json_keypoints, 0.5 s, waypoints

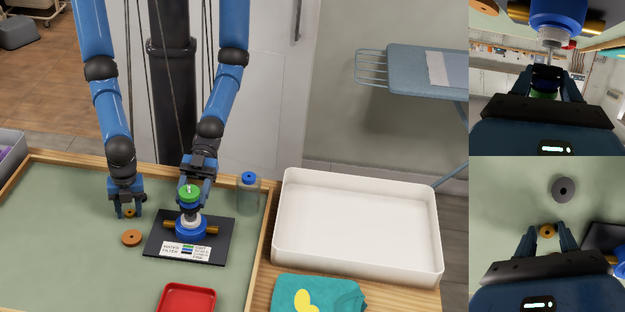R 519 -73 26, 0 0 -100, -15 99 0, 44. L 583 107 136, 92 -20 -34, 22 98 0, 53. Base. Camera 1611 207 1134, -77 1 -64, 0 100 1
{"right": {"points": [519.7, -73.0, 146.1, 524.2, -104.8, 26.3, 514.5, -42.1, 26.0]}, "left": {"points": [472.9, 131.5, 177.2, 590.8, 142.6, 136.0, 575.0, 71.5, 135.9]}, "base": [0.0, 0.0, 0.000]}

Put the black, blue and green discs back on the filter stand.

{"right": {"points": [519.9, -72.9, 146.0, 524.4, -104.8, 26.1, 514.6, -42.0, 25.9]}, "left": {"points": [472.5, 131.6, 145.6, 589.3, 138.1, 104.2, 575.6, 76.3, 104.1]}, "base": [0.0, -0.2, 0.000]}
